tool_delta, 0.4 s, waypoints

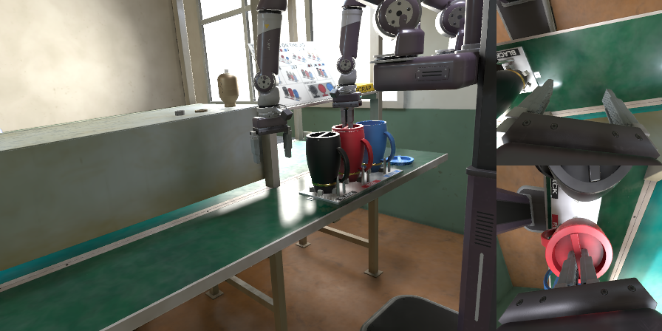R 353 227 1307, 0 100 0, -84 0 54, 11. L 51 252 1042, 0 100 0, -94 0 -34, 94. Base. Camera 1197, -2 25 97, 100 9 0

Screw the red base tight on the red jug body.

R501498500500500597489 L500500500500500500500 B500500500
